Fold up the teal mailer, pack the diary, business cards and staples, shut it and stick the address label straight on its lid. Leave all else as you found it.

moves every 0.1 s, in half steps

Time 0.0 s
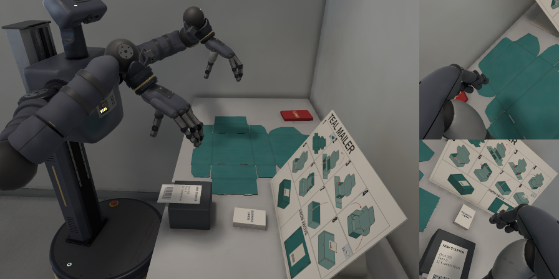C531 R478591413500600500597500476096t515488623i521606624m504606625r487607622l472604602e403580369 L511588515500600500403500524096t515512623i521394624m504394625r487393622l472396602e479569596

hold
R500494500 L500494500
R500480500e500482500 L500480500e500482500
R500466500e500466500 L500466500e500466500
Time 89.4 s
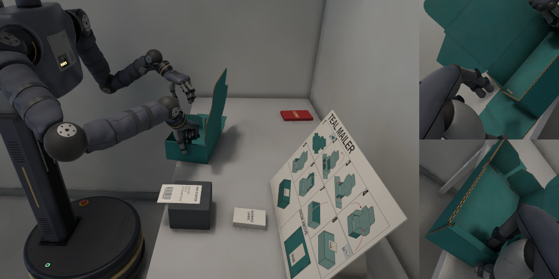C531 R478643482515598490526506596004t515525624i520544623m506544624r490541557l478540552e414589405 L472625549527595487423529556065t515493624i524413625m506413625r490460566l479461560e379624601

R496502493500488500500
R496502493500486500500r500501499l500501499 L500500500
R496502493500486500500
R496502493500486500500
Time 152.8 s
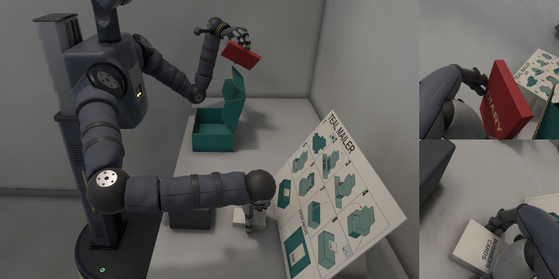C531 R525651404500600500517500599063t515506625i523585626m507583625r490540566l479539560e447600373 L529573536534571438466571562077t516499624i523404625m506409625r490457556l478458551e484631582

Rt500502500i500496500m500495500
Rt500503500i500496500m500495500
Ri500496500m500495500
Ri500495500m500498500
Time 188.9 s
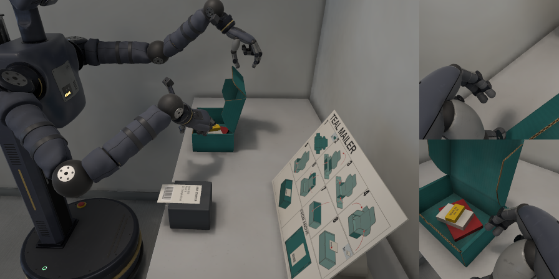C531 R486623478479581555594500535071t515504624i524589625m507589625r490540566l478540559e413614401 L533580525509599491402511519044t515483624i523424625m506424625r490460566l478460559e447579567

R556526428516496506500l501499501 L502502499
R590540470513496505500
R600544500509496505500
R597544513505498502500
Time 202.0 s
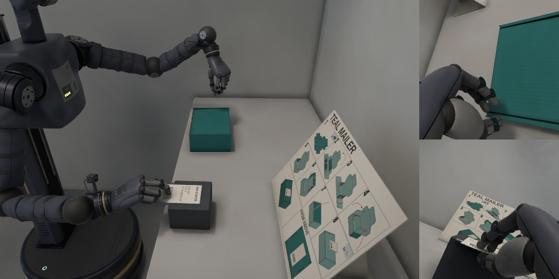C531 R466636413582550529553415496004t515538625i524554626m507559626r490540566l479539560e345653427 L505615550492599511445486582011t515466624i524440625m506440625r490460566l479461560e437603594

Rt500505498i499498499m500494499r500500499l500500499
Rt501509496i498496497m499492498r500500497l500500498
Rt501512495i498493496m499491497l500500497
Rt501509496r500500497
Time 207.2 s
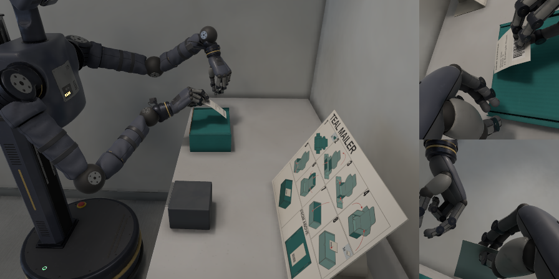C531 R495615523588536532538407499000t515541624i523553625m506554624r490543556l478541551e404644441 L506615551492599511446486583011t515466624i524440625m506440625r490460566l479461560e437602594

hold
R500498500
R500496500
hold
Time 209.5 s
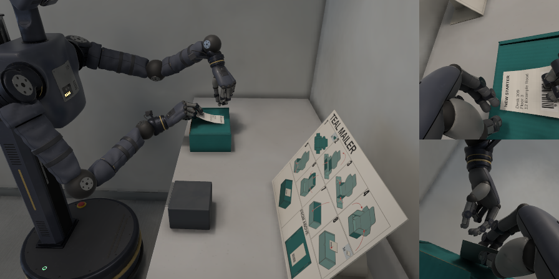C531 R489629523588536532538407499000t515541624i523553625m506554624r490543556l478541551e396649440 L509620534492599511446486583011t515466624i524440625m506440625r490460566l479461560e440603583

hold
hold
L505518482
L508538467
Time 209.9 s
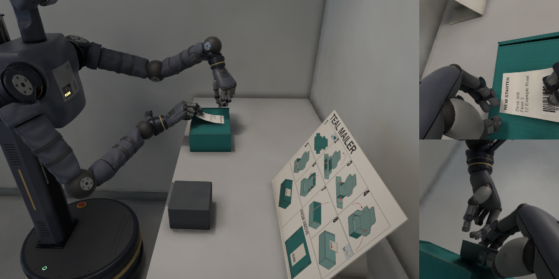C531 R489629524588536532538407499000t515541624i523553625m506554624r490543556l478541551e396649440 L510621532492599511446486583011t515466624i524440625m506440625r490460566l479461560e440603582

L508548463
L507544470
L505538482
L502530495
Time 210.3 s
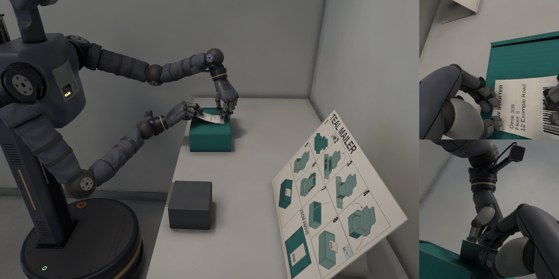C531 R489629523588536532538407499000t515541624i523553625m506554624r490543556l478541551e396649440 L512632526492599511446486583011t515466624i524441625m506440625r490460566l479461560e440607577

L500518500
hold
Li500497501
hold
Rt500504499i500497499 Li501496501
R500498500t500501500i500499500m500499500 Li501495502m500499501
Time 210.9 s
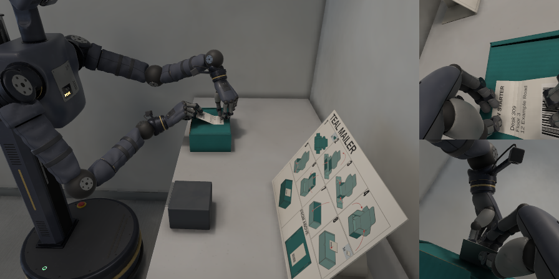C531 R489629523588536532538407499000t515541624i523553625m506553624r490543556l478541551e396649440 L512632526492599511446487583010t515466624i523442625m506440625r490460566l479461560e440608577

R500496500t500499500i500501500m500501500
R500494500t500498500i500502500m500503500 Li501494502
R500494500t500497500i500504500m500504500 Lm500498501
R500496500t500496499i500505500m500505500
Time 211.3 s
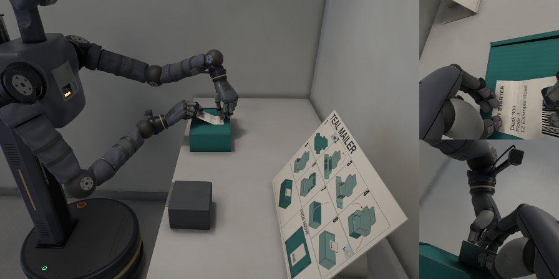C531 R489628523588536532538407499003t514537625i523555625m506556624r490543556l478541551e396648440 L512632526492599511446487583010t515466624i523442625m506440625r490460566l479461560e440608577

R500496500t501491499i500510500m500508500r500499502l500500503 Li502493502
R500494500t501490499m500508501r500498506l500499503
Rt502492499r500499504l501498506 Li502492502
Rt502496500l501499503
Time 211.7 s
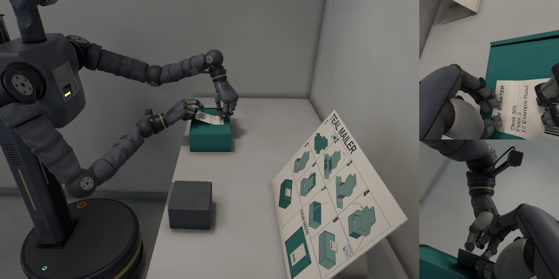C531 R489627523588536532538407499022t514527624i523564625m506564625r490541560l478541554e397648440 L512632526492599511446487583010t515466624i524442625m506440625r490460566l479461560e440608578

R498498501i500501500r500500502l500500503 Li501491502
Rt502501500l500500502
Rt502502500r500500502
Rt502503500r500500502 Li502491502
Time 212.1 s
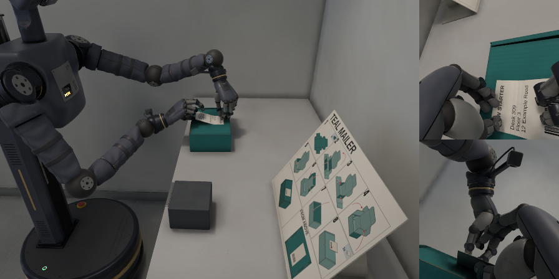C531 R489627523588535531538407499026t514524624i523565625m506565625r490541562l478540558e397648440 L512632526492599511446487583011t515466624i523441625m506440625r490460566l479461560e440608578

Rt502504500r500500502l501500501
Rr500500502 Li502491502
Rt502503500 Li502490502
Rt502503500r500499501l500499501
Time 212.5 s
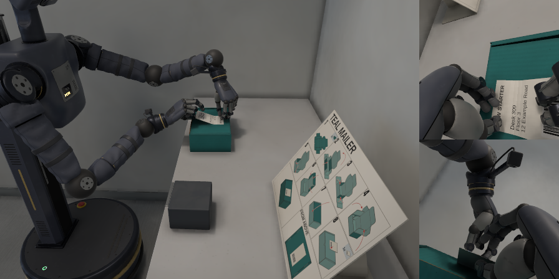C531 R489627523588535532538407499022t515527624i524565625m506565625r490541565l479540559e397648440 L512632526492599511446487583011t515466624i524440625m506440625r490460566l479461560e440608578

Rr500499501
R495502498t499500500
R487502495 Lm500499500
R479500493501500502500
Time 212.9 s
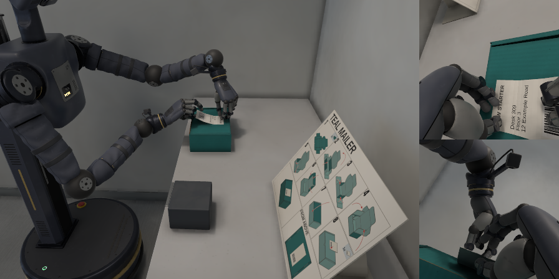C531 R487627523588535532538407499021t516529624i524565625m506565625r490540566l478539560e396649440 L511632526493599511446487583012t515466624i524440625m506439625r490460566l479461560e440608578

R475498490500500509500
R466494481501500524500
R458494469502500537500e487502473
R465506459501500533500 Lm501500500
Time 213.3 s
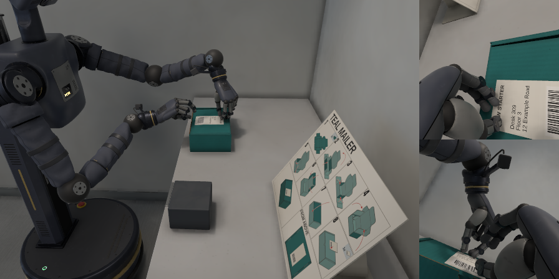C531 R479626519581549532552415498021t515529624i524565625m506565625r490540566l478539560e392650436 L511632526492599511446487583012t515466624i524439625m506439625r490460566l479461560e440608578

R479526452499500521500
R495538449500500509500 Li501492503
R508540452
R522530467 Lm499501500
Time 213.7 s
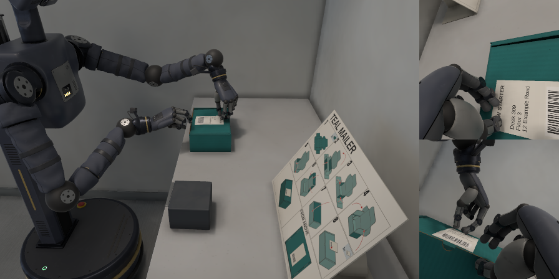C531 R476632510576556532560420498021t515529624i524565625m506565625r490540566l478539560e387650426 L511632526492599511446487583012t515466624i524440625m507439625r490460566l479461560e440608578

R529520482
R522508491
Re509494496
R503502501
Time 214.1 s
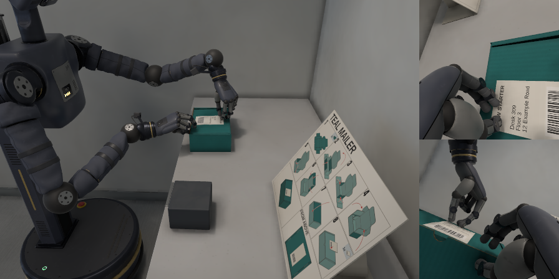C531 R480635506576556532560420498022t515528624i524565625m506565625r490540566l478539560e388649424 L511632526492599510446487583011t515466624i523440626m506440625r490460566l479461560e440608578

hold
L498512501i502491501
L486510503
L471508501
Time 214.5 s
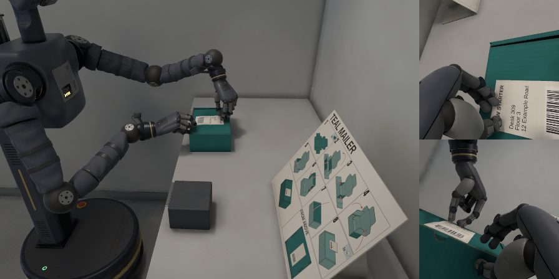C531 R480636506576556532560420498022t515528624i524565625m506565625r490540566l478539560e388648424 L511632526493599511446487583013t515466624i524438626m506440625r490460566l479461560e439608578

L462508501
L462508503i502496501
L462508503i501498500
L462508503i501500500
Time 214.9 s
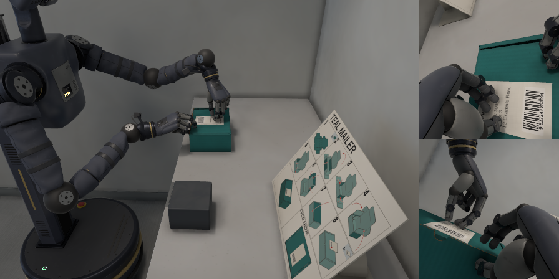C531 R480636506576556532560420498022t515528624i524565625m506565625r490540566l478539560e388648424 L503631526493599510445487583015t515466624i525433626m506440625r490460566l479461560e436613583

Rt499500501 L462508503i500502500
L463508502i500503500
L463506502i500503500
L463504502i500503500
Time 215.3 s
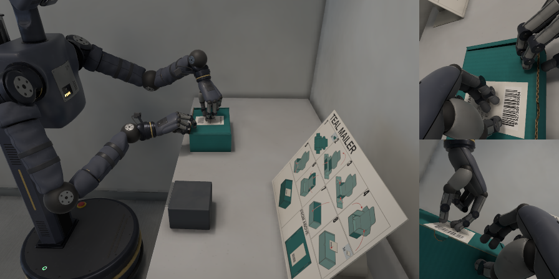C531 R480636506576556532560420498022t515528625i524565625m506565625r490540566l478539560e388649424 L495632526492599511446487583013t515466624i525437626m506440625r490460566l479461560e433616586

L463502502
L466502503i499502500
L480502501
Rt500500499 L494502501
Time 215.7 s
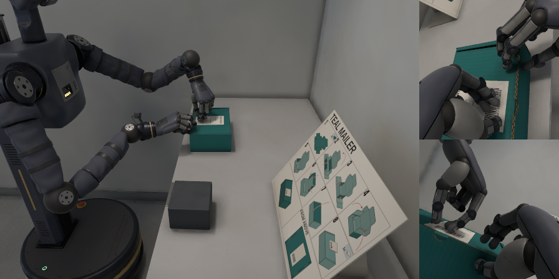C531 R480636506576556532560420498022t515528625i524565625m506565625r490540566l478539560e388648424 L488632527492599511446486583012t515467624i524439626m506440625r490460566l479461560e430619589

hold
Li500500499
R496498497t499496500i500504500m500505500 L500496500t500505500i500496499m500495500
R479486484t499486500i500513500m500513500 L500470500t500513500i500486499m500487500
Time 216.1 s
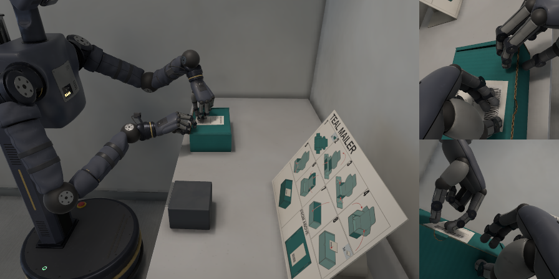C531 R480636506576556532560420498023t515527624i524566625m506566625r490540566l478539560e388648424 L488632527492599511446486583013t515467624i524439625m506439625r490460566l479461560e430619589

R462470467t500478500i500520500m500520500 L502440504t500520500i500479500m500480500
R471450445t501480500i500519500m500519500 L501420520t500524500i500476500m500476500
R492436428i500512500e508462429 L500412540
R505428424e518448422 L502410555e516442532
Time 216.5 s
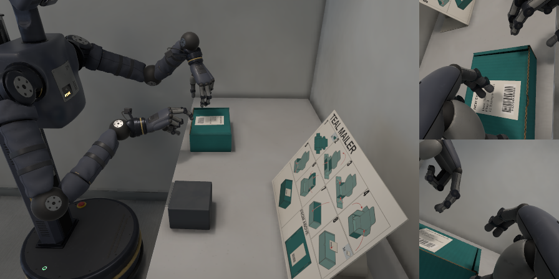C531 R475624493576556532560420498069t515505624i524588625m506588625r490540566l478539560e386644413 L488614533492599511446486583066t515493624i524412625m506412625r490460566l479461560e434611590

R510426424t500499500 L503418556e510430548
R509426422 L501448538e505448538
R506432426 L498482514e502482513
R504458454
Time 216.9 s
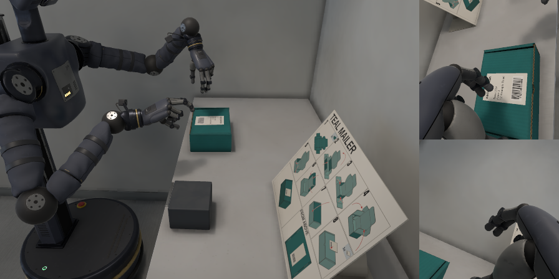C531 R477610478576556532560420498070t515504624i524589625m506589625r490540566l478539560e388631396 L488605539492599511446486583069t515495624i524411625m506411625r490460566l479461560e436601597

R504484485
hold
hold
L491534486
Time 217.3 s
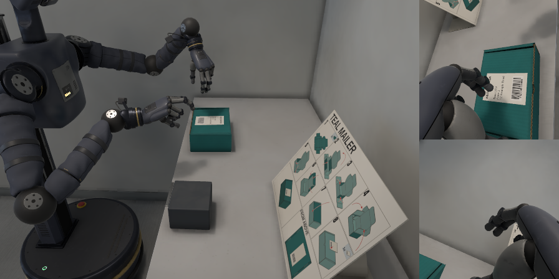C531 R477608476576556532560420498070t515504624i524589625m506589625r490540566l478539560e389629395 L488605539492599511446486583069t515495624i524411625m506411625r490460566l479461560e436602597

L483568470
R500502500 L481582469
L484580477
L489576487
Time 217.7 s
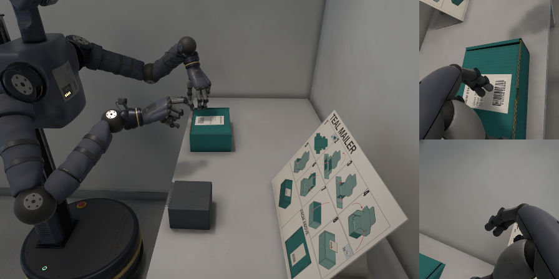C531 R477608476576556532560420498070t515504624i524589625m506589625r490540566l478539560e388629395 L485623533492599511446486583069t515495624i524411625m506411625r490460566l479461560e431611597

L496566495
L500550500
L501532502
L500514500
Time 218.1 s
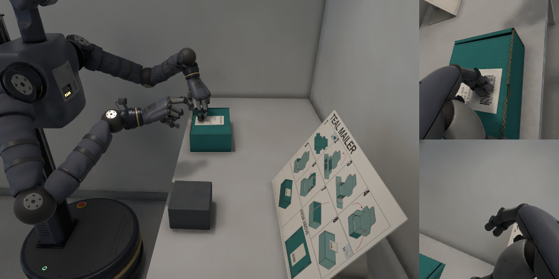C531 R477608476576556532560420498070t515504624i524589625m506589625r490540566l478539560e388629395 L485632533493599511446487583069t515495624i524411625m506412624r490460566l479461560e428616598

hold
hold
L499476503m501498501
L499444507
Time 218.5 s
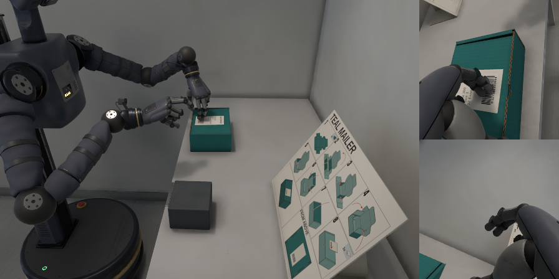C531 R477608476576556532560420498070t515504624i524589625m506589625r490540566l478539560e388629395 L485628533492599511446487583070t515495624i524411625m506410625r490460566l479461560e428616598

L501420520
L501412533
L501408544
L501416544e512446521
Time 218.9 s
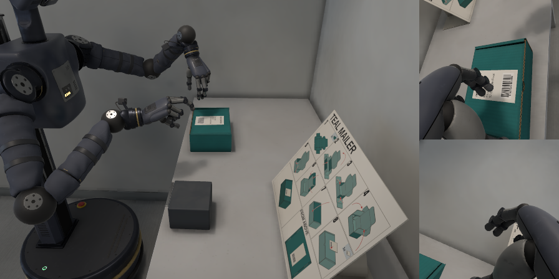C531 R477608476576556532560420498070t515504624i524589625m506589625r490540566l478539560e388629395 L485612539492599511446486583070t515495624i524411625m507410625r490460566l479461560e432607600

L501448529e507460519
hold
hold
hold
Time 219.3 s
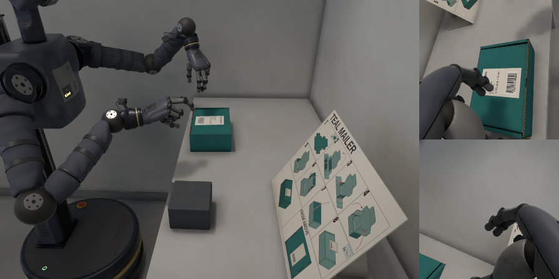C531 R477608476576556532560420498070t515504624i524589625m506589625r490540566l478539560e389629395 L485605543492599511446486583070t515495624i524411625m507410625r490460566l479461560e433602602

hold
hold
hold
hold
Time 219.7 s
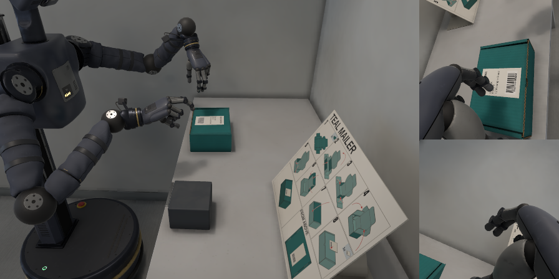C531 R477608476576556532560420498070t515504624i524589625m506589625r490540566l478539560e389629395 L485605543492599511446486583070t515495624i524411625m507410625r490460566l479461560e433602602

hold
hold
hold
hold
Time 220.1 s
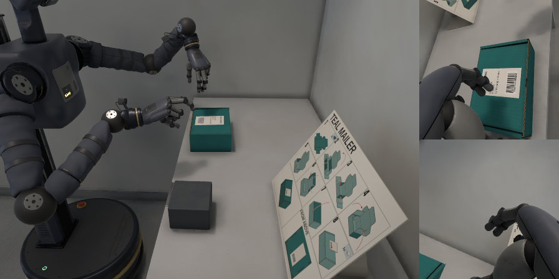C531 R477608476576556532560420498070t515504624i524589625m506589625r490540566l478539560e389629395 L485605543492599511446486583070t515495624i524411625m507410625r490460566l479461560e433602602

done
